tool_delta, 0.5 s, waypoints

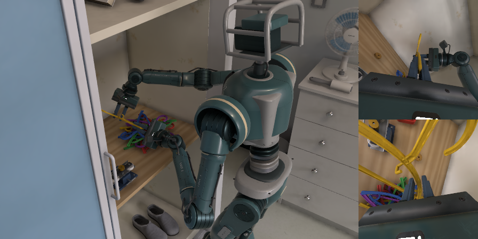R -287 881 1353, -42 89 -16, -90 -40 15, 20. L -187 834 1210, -81 -3 58, 41 -74 53, 6. Base. Camera 1084, -1 55 83, 100 1 0

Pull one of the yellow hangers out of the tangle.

R498500489500500501508 L500499500500500500494 B499500500
